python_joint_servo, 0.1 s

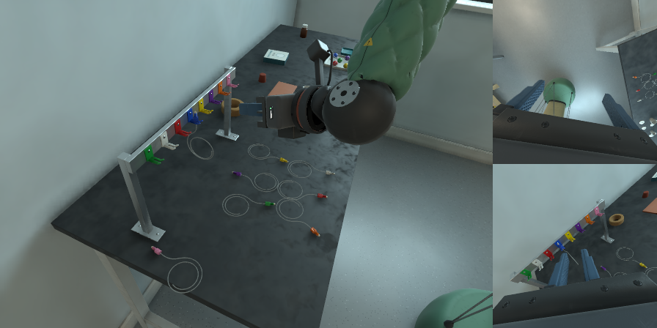R joints -41 134 13 104 56 -83 -36, 773 -680 1066, 20 -88 -44, -97 -11 -22, 25. L joints 105 19 -84 99 105 -98 82, 693 -107 1206, 0 0 -100, 0 -100 0, 110. Torso joints 655. Camera 1022 -308 1349, -40 -60 -69, -86 50 6
right.servo_j([-0.714, 2.330, 0.219, 1.816, 0.981, -1.441, -0.620])
right.gripper.move(0.025)
left.servo_j([1.831, 0.325, -1.472, 1.725, 1.836, -1.706, 1.430])
left.gripper.move(0.110)
torso.move(0.655)

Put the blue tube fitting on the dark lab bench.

right.servo_j([-0.745, 2.316, 0.219, 1.820, 0.837, -1.423, -0.703])
left.servo_j([1.830, 0.324, -1.473, 1.725, 1.836, -1.706, 1.431])
